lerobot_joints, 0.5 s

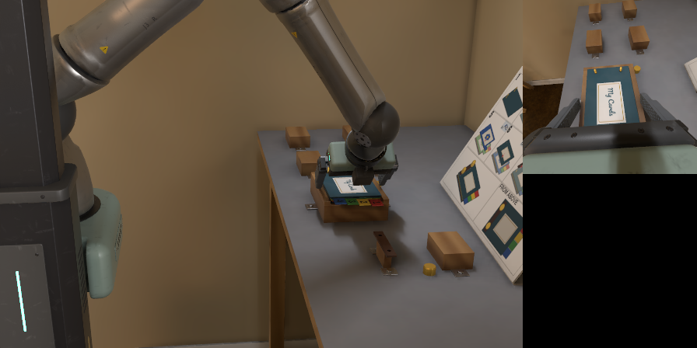R joints 100 45 11 102 54 49 46, 188 -527 62, 71 -2 -70, -1 -100 1, 110. Torso joints 463. Base. Camera -1010 -226 535, 93 -10 -35, -11 -99 0
{"j1.pos": 99.9, "j2.pos": 44.9, "j3.pos": 11.4, "j4.pos": 102.2, "j5.pos": 54.0, "j6.pos": 48.5, "j7.pos": 46.4, "grip.pos": 100, "t1.pos": 462.7, "forward.pos": 0.0, "left.pos": 0.0, "turn_left.pos": 0.0}

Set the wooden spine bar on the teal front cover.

{"j1.pos": 100.2, "j2.pos": 39.2, "j3.pos": 10.2, "j4.pos": 106.0, "j5.pos": 56.4, "j6.pos": 46.7, "j7.pos": 50.4, "grip.pos": 100, "t1.pos": 462.7, "forward.pos": 0.0, "left.pos": 0.0, "turn_left.pos": 0.0}
